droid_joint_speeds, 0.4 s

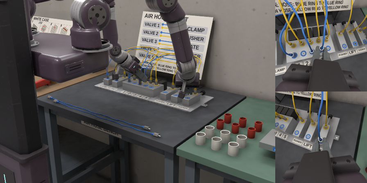R joints 23 48 59 57 -68 -34 22, 541 -264 83, 61 31 -73, 47 -88 1, 13. L joints -23 68 11 95 2 -38 -1, 547 -11 91, 64 -25 -73, -37 -93 -1, 13. Torso joints 903. Base. Camera -730 -1020 621, 73 59 -34, 63 -78 -2

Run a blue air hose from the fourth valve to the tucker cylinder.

[0.00, 0.02, 0.00, -0.01, 0.01, 0.00, -0.01, 1.00, 0.00, 0.01, 0.00, -0.01, 0.00, 0.00, 0.00, 1.00, 0.000, 0.000, 0.000, 0.000]
